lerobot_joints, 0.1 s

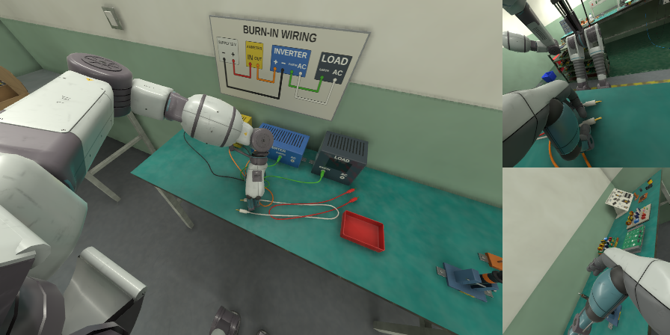R joints -7 10 70 144 71 -58 70, 361 -540 303, 87 45 -19, 43 -89 -13, 119, tips 21 -14 152, 30 130 154, 6 130 155. L joints 110 48 -115 108 -63 71 83, 486 183 9, -6 10 -99, 85 53 0, 6, tips 24 -39 133, 27 -77 135, 9 -54 93. Torso joints 468. Base. Head 26 51. Camera 191 34 622, 57 28 -77, 44 -90 0
{"right_j1.pos": -6.5, "right_j2.pos": 9.5, "right_j3.pos": 70.1, "right_j4.pos": 144.2, "right_j5.pos": 70.7, "right_j6.pos": -58.4, "right_j7.pos": 69.8, "right_grip.pos": 100, "right_thumb_x.pos": 21.3, "right_thumb_y.pos": -13.6, "right_thumb_z.pos": 151.9, "right_index_x.pos": 29.9, "right_index_y.pos": 129.6, "right_index_z.pos": 153.6, "right_middle_x.pos": 5.7, "right_middle_y.pos": 130.2, "right_middle_z.pos": 154.5, "left_j1.pos": 109.5, "left_j2.pos": 47.9, "left_j3.pos": -115.1, "left_j4.pos": 108.5, "left_j5.pos": -63.3, "left_j6.pos": 71.0, "left_j7.pos": 82.6, "left_grip.pos": 5, "left_thumb_x.pos": 23.9, "left_thumb_y.pos": -39.3, "left_thumb_z.pos": 132.7, "left_index_x.pos": 26.6, "left_index_y.pos": -77.0, "left_index_z.pos": 135.1, "left_middle_x.pos": 8.9, "left_middle_y.pos": -54.1, "left_middle_z.pos": 92.9, "t1.pos": 468.0, "forward.pos": 0.0, "left.pos": 0.0, "turn_left.pos": 0.0, "pan.pos": 25.9, "tilt.pos": 50.7}

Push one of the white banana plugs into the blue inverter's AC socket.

{"right_j1.pos": -6.5, "right_j2.pos": 9.5, "right_j3.pos": 70.1, "right_j4.pos": 144.2, "right_j5.pos": 70.7, "right_j6.pos": -58.4, "right_j7.pos": 69.7, "right_grip.pos": 100, "right_thumb_x.pos": 21.2, "right_thumb_y.pos": -13.5, "right_thumb_z.pos": 151.9, "right_index_x.pos": 30.0, "right_index_y.pos": 129.6, "right_index_z.pos": 153.6, "right_middle_x.pos": 5.7, "right_middle_y.pos": 130.2, "right_middle_z.pos": 154.5, "left_j1.pos": 109.0, "left_j2.pos": 47.7, "left_j3.pos": -115.2, "left_j4.pos": 108.1, "left_j5.pos": -63.7, "left_j6.pos": 70.7, "left_j7.pos": 82.4, "left_grip.pos": 5, "left_thumb_x.pos": 23.8, "left_thumb_y.pos": -39.2, "left_thumb_z.pos": 132.8, "left_index_x.pos": 25.7, "left_index_y.pos": -77.6, "left_index_z.pos": 135.0, "left_middle_x.pos": 8.9, "left_middle_y.pos": -54.2, "left_middle_z.pos": 93.0, "t1.pos": 468.0, "forward.pos": 0.1, "left.pos": -0.1, "turn_left.pos": 0.0, "pan.pos": 25.9, "tilt.pos": 50.7}
